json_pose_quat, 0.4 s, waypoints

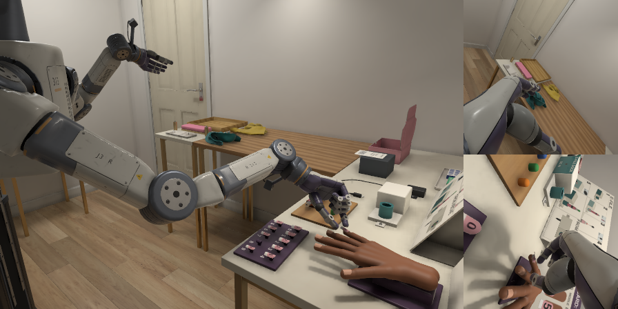R 749 -226 81, 10 -77 -63, 96 24 -14, 10, tips 15 29 125, 15 64 125, 6 44 75, -10 40 66, -21 39 59. L 419 543 464, 94 10 -34, 12 -99 6, 96, tips 15 12 123, 21 -106 124, 4 -106 125, -13 -107 122, -28 -104 102. Base. Camera 318 -798 467, 25 92 -29, 96 -27 -2
{"right": {"position": [0.749, -0.226, 0.081], "rotation": [0.296, 0.532, 0.730, -0.311], "gripper": 0.010, "thumb": [0.015, 0.029, 0.125], "index": [0.015, 0.064, 0.125], "middle": [0.006, 0.044, 0.075], "ring": [-0.010, 0.040, 0.066], "little": [-0.021, 0.039, 0.059]}, "left": {"position": [0.419, 0.543, 0.464], "rotation": [0.011, -0.816, -0.068, -0.574], "gripper": 0.096, "thumb": [0.015, 0.012, 0.123], "index": [0.021, -0.106, 0.124], "middle": [0.004, -0.106, 0.125], "ring": [-0.013, -0.107, 0.122], "little": [-0.028, -0.104, 0.102]}, "base": [0.000, 0.000, 0.000]}

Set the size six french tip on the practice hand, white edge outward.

{"right": {"position": [0.640, -0.117, 0.068], "rotation": [0.385, 0.418, 0.797, -0.204], "gripper": 0.013, "thumb": [0.015, 0.027, 0.125], "index": [0.015, 0.067, 0.125], "ring": [-0.010, 0.040, 0.065]}}
